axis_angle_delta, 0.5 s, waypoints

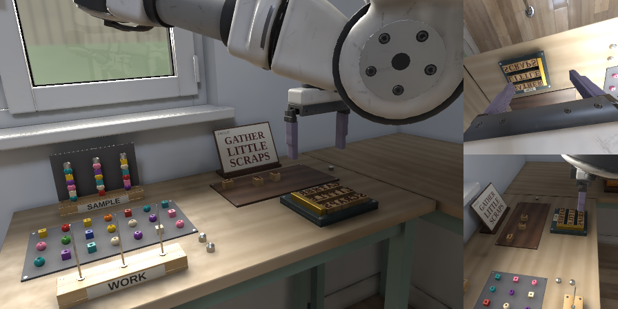R 461 -248 154, 1 0 -100, 35 94 0, 110. Base. Camera 129 339 336, 67 -69 -27, -72 -69 -6

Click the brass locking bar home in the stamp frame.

done
